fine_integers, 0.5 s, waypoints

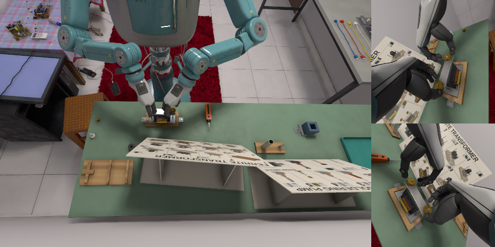R 495 -15 912, 0 -1 -100, 93 38 0, 30, tips 15 24 125, 24 69 125, 6 69 125. L 496 81 912, 0 0 -100, -75 66 0, 29, tips 15 -25 124, 24 -69 125, 7 -68 125. Base. Camera 868 86 1558, -42 6 -90, 3 100 6
49547,-1487,91166,17479,26016,-114,3006,1487,2403,12461,2393,6889,12533,590,6930,12499,49613,8116,91243,-13024,28579,74,2883,1526,-2497,12436,2408,-6917,12528,652,-6842,12504,0,0,0

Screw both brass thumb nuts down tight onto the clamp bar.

49539,-1543,90962,2328,31379,-34,3026,1502,2397,12458,2393,6897,12531,589,6938,12496,49689,8053,91048,-25445,18387,-17,2895,1537,-2467,12440,2408,-6873,12523,652,-6886,12502,4,0,1
